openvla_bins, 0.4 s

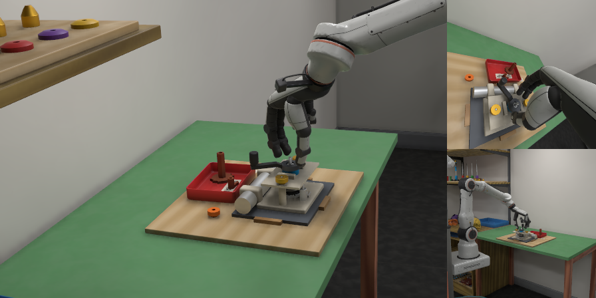R 147 8 1508, 8 92 38, -47 -31 83, 50, tips 21 31 177, 34 102 178, 9 102 178, -14 57 94, -30 56 83. Base. Camera 659, -6 -94 -34

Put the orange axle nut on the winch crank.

125 117 124 128 128 128 74 128 132 128 128 123 128 128 124 128 128 128 128 128 127 129 128 128 128
